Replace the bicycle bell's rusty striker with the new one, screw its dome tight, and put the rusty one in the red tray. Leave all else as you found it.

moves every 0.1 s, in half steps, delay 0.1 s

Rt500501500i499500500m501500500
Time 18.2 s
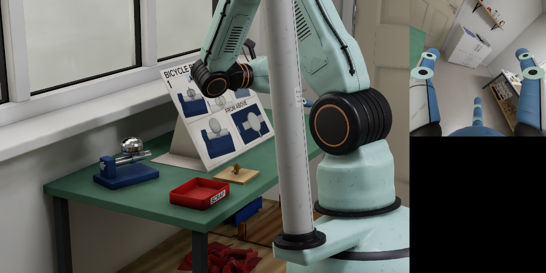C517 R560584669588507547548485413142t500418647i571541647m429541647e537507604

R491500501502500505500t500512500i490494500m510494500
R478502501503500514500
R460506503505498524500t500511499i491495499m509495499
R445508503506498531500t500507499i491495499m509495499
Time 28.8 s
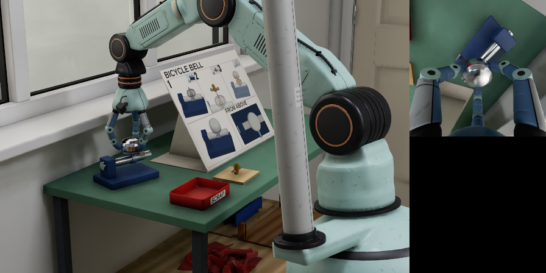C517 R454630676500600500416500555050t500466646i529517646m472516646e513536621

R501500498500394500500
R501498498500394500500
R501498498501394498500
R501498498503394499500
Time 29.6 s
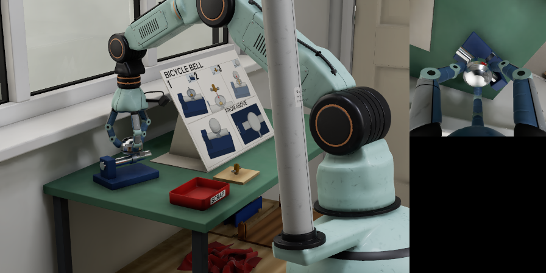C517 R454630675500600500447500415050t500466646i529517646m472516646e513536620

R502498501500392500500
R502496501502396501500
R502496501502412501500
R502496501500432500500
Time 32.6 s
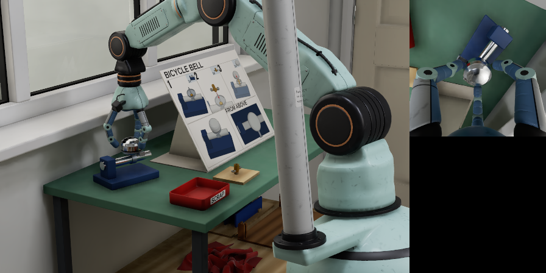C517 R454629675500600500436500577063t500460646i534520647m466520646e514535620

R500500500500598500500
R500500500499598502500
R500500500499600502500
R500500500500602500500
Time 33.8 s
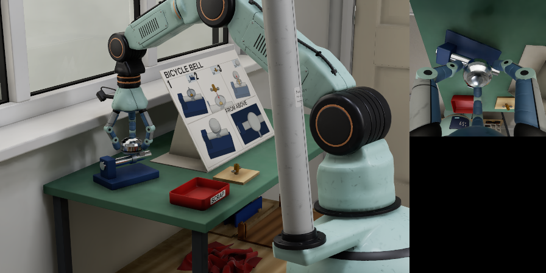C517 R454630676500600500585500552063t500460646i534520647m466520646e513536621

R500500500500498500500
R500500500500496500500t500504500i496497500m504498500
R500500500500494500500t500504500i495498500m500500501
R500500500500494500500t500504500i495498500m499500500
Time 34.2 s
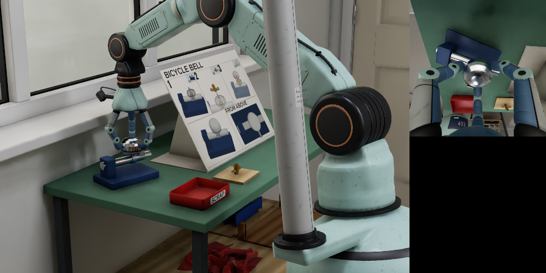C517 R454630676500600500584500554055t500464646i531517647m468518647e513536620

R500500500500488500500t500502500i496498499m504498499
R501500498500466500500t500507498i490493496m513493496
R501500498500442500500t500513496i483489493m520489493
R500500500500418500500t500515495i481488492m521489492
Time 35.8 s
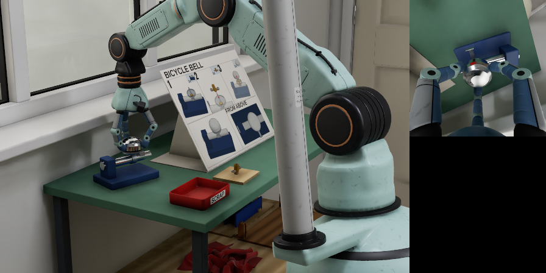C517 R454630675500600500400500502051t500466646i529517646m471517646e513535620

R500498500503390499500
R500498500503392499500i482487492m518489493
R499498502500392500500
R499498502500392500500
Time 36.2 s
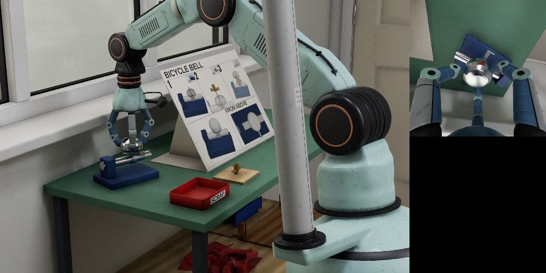C517 R454630675500600500430500428051t500466646i529516646m471517646e513535620

R499498502500392500500
R499498502500390500500
R499496502502394501500
R500496500502410501500
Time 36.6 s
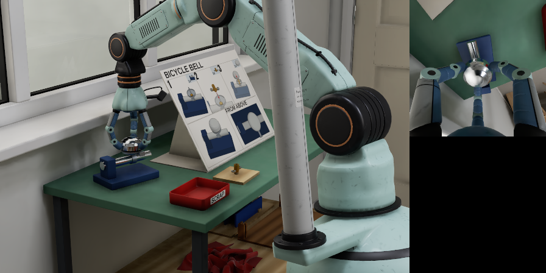C517 R454630675500600500504500400051t500466646i529516646m471517646e513536621

R500494500500428500500
R499494502500460500500
hold
hold
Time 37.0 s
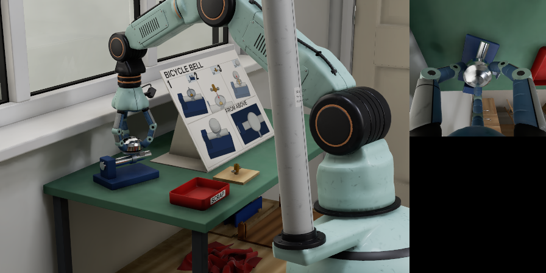C517 R454630675500600500545500411051t500466646i529516646m471517646e513535620

Rt500511497i486491495m514491495
Rt500504499i495497499m505497499
R500492500t500499500i501500500m499501500
R500494500500508500500t500497500i503501500m497501500
R500496500500528500500t500496500i503501500m497502500
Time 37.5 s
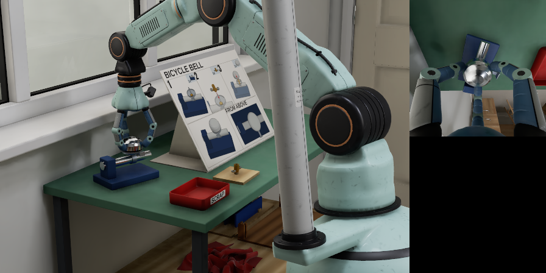C517 R454629675500600500545500411055t500465646i530518647m469519647e514535620

R500500500500552500500
R500500500500576500500i503502500
R500500500500592500500t500499500m499500500
R500500500500600500500
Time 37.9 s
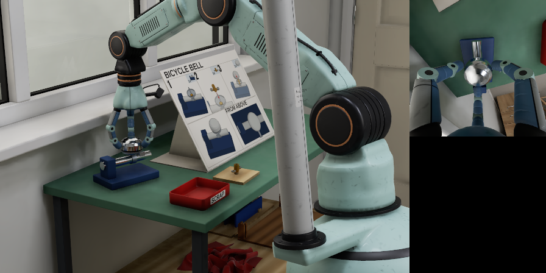C517 R454629676500600500501500400061t500462646i533519647m467520647e514535620

R500500500500600500500
R500500500500600500500
R500500500499600502500
R500500500499602502500
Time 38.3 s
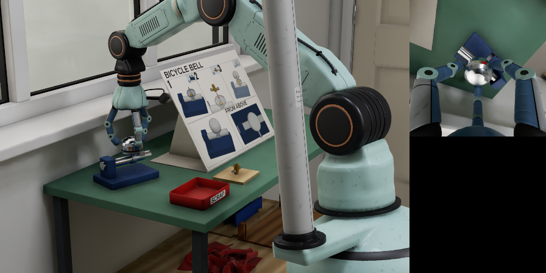C517 R454629676500600500432500426062t500461646i534520647m466520647e514535620

R500500500500600500500
R500500500500600500500
R500500500499600502500
R500500500499600502500
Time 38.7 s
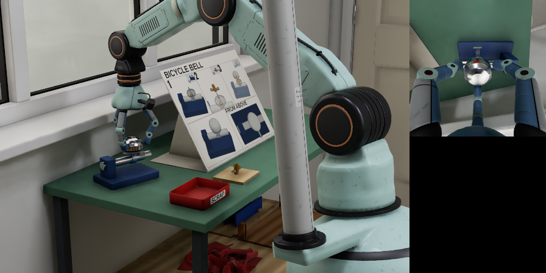C517 R454629676500600501400500492062t500461646i534520647m466520647e514535620

R500500500498600499500
R500500500498598499500
R500500500500600500500
R500500500499602502500
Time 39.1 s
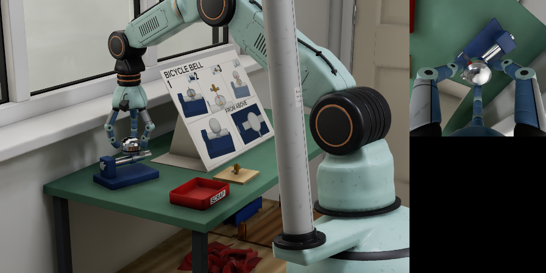C517 R454629676500600500422500563062t500461646i534520647m466520647e513535620

R500500500499600502500
R500500500500600500500
R500500500500600500500
R500502500500600500500
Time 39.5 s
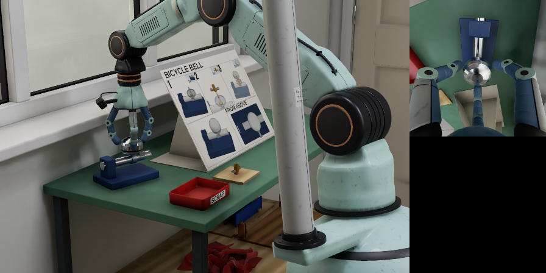C517 R454629676500600500487500599062t500461646i534520647m466520647e514535620

R500502500500600500500
R500502500500600500500
R500502500500598500500
R500504500500584500500
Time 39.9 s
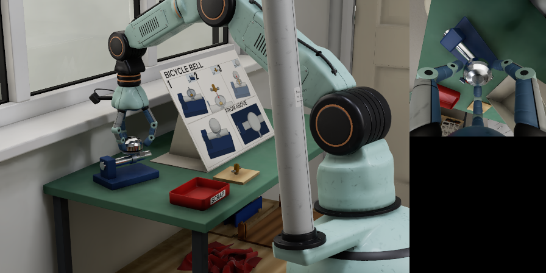C517 R454629676500600500558500581062t500461646i534520647m466520647e513535620

R500504500500564500500
R501502498502538501500
hold
hold
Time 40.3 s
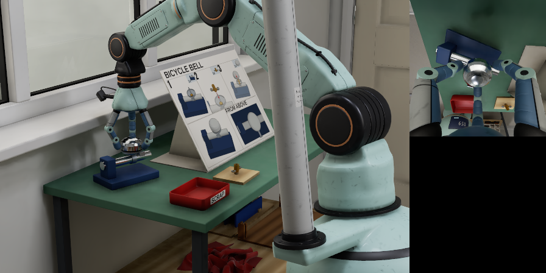C517 R454630675500600500585500552062t500461646i534520647m466520647e513535620

hold
R499500502t500504501i495497500m505497500
R499500502499498502500
R500500500497496501500t500505500
R500500500500496500500t500501500i495497500m501500500
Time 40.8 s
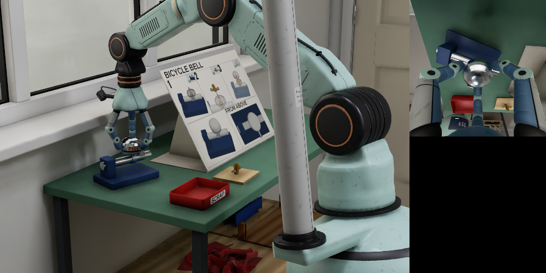C517 R454630675499600500585500553055t500464647i531518647m469518647e514535620

R500500500500494500500t500504499i496498499m504498499
R500500500500486500500t500510497i489494496m512493496
R500500500500466500500t500516495i482489493m519489493
R500500500500444500500t500517494i480488491m522489491
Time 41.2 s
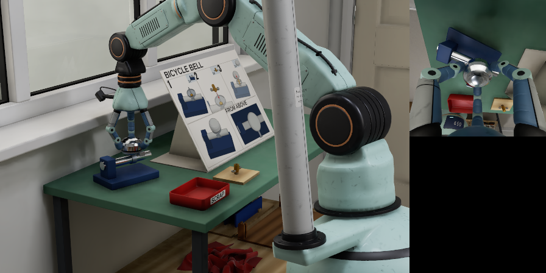C517 R454630675500600500579500561052t500465647i529517647m470517647e514535620

R500500500500420500500i481488492
R500498500501400498500t500516495m521490492
R500498500501392498500
R500498500500392500500
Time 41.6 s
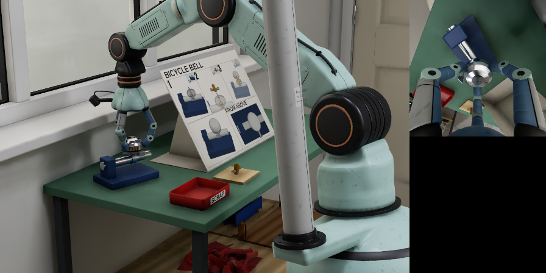C517 R454630675500600500527500596051t500466646i529517646m470516646e513536620

R500498500500392500500
R499498502500390500500
R499498502500392500500
R500498500500392500500
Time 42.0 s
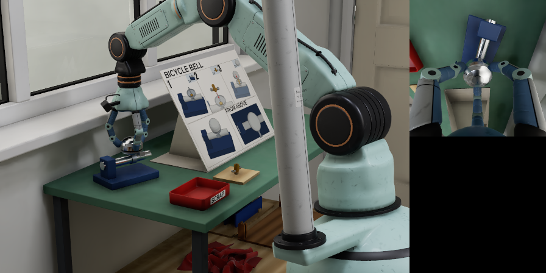C517 R454630675500600500449500586051t500466646i529517646m470516646e513536621

R500498500502392501500
R500498500502394501500
R499498502501392498500
R499498502501390498500
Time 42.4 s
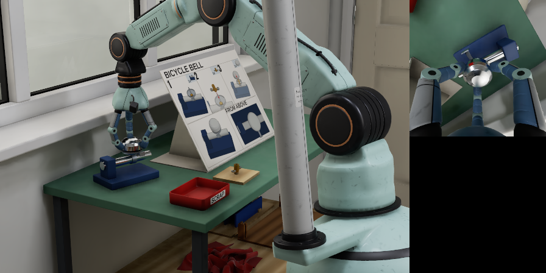C517 R454630675500600500403500522051t500466646i529517646m471516646e514535620

R500498500500392500500
R500498500500392500500
R500498500500390500500
R500498500502392501500
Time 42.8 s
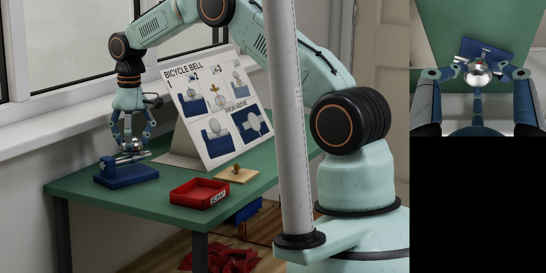C517 R454630675500600500417500444051t500466646i529517646m471517646e513536621

R500498500502392501500
R500498500500392500500
R500498500500390500500
R500496500500394500500
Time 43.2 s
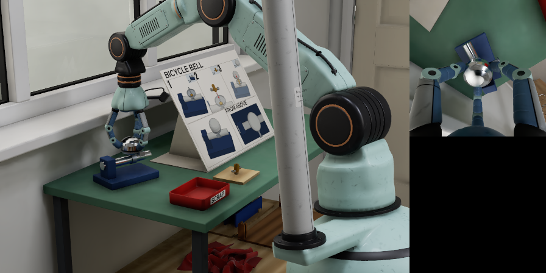C517 R454630675500600500484500401051t500466646i529517646m471517646e513536620

R500496500500410500500
R500496500502430501500i481487492m521491492
R500494500502460501500
R500494500500486500500
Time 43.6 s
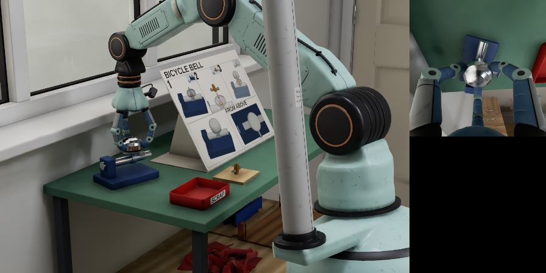C517 R454630675500600500543500410051t500466646i529517646m471517646e513535620

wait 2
Rt500508498i490494497m511495497
Rt500499500i499500500m500499500
R500492500500502500500t500498500i502501500m498501500
R500492500500508500500t500496500i503502500m497502500
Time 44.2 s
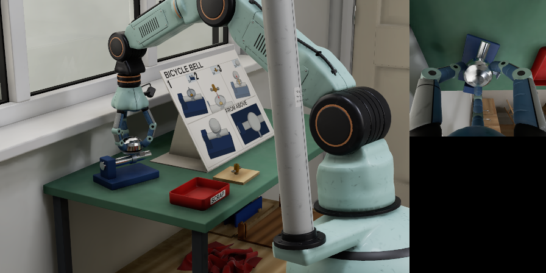C517 R454629675500600500545500411053t500466647i530517647m471518647e513535620

R500496500500528500500t500496500i503502500m497502500
R500502500500550500500m497502500
R500502500500574500500i502501500m498501500
R503500499500592500500
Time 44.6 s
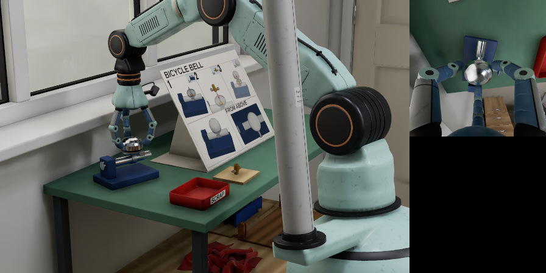C517 R454628676500600500526500403060t500462647i533519647m467520647e514535620

R503500499499600502500
R500500500499602502500
R500500500500602500500
R500500500498600499500
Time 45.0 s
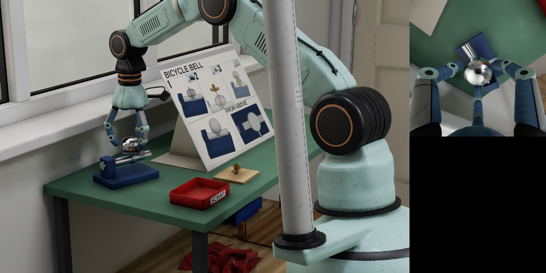C517 R454628676499600500456500410062t500461647i534520647m466520647e514535620

R500500500498600499500
R500500500500602500500
R498500499500600500500
R500500500499600502500
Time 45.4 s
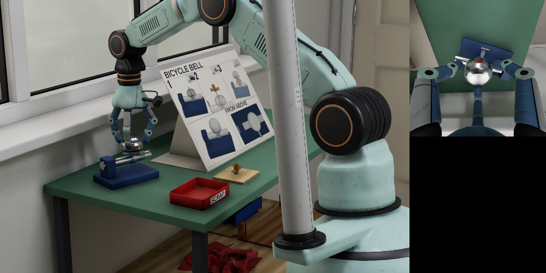C517 R454628676500600500406500465062t500461647i534520647m466520647e514535620

R500500500499600502500
R500500500500600500500
R500500500500600500500
R500500500500600500500
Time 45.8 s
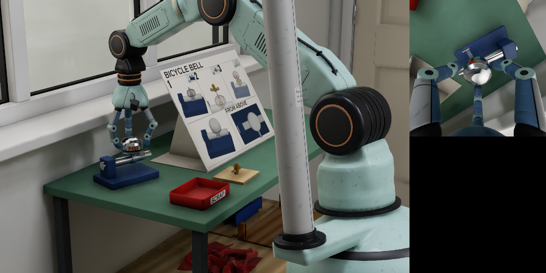C517 R454628675500600500408500539062t500461647i534520647m466520647e514535620

R500500500500600500500
R500500500499600502500
R500500500499600502500
R500500500500600500500
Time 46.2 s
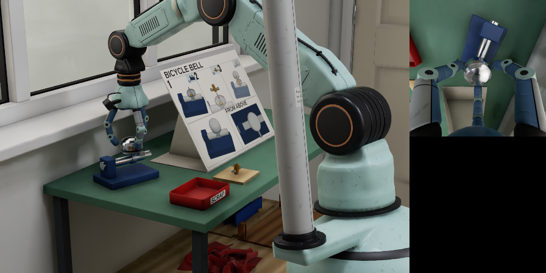C517 R454628675500600500459500591062t500461647i534520647m466520647e514535620

R500500500500600500500
R500502500500600500500
R500502500499602502500
R500502500499598502500
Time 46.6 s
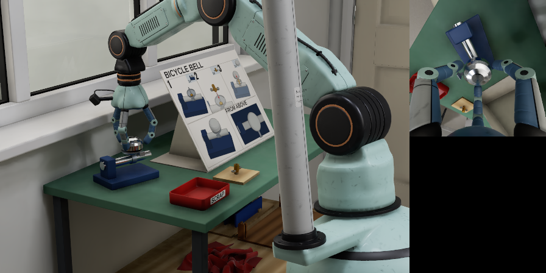C517 R454629675500600500533500594062t500461647i534520647m466520647e514535620

R500502500500584500500
R500504500500564500500
R500502500500538500500
hold
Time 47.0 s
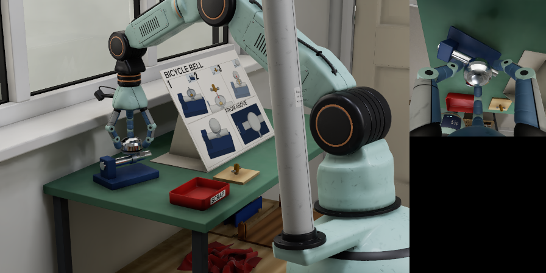C517 R454629675500600500582500557062t500461647i534520647m466520647e514535620

R500500500
hold
Rt500505500i495497500m504497500
hold
R500500500500498500500t500505500i495497500m505497500
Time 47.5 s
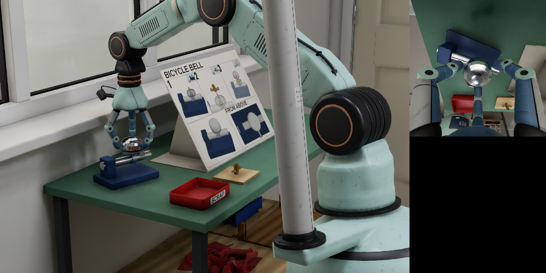C517 R454629675500600500585500552061t500462647i534519647m467520647e514535620

R500500500500496500500t500501500i495497500m505497500
R500500500500496500500t500504499i495497498m505497498
R500500500500494500500t500510497i488493496m512493496
R500500500500488500500t500516495i481489492m519489492
